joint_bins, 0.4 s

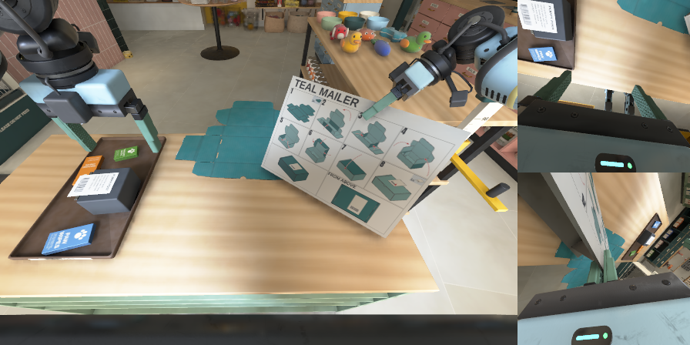R joints 122 45 -89 61 -50 87 -27, 614 -272 262, -6 64 -77, -68 53 50, 3. L joints 130 51 -80 111 -77 106 -118, 458 247 305, 2 1 -100, -1 -100 -1, 110. Torso joints 392. Base. Head 0 50. Camera 197 0 540, 64 0 -77, 0 -100 0

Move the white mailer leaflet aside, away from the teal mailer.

133 137 122 124 123 102 160 1 129 128 128 128 128 129 128 255 127 128 128 128 128 128
